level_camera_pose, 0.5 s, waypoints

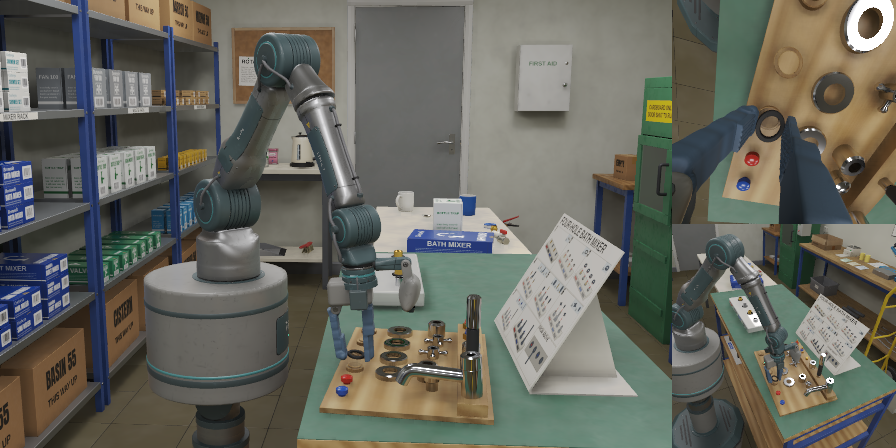R 55 484 1324, 8 100 -1, 99 -8 -11, 33. Base. Camera 528, 0 17 98, 100 0 0
R514621581508600499599492489033 B500500500

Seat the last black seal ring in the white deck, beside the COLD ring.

R517614597509600499599491489033
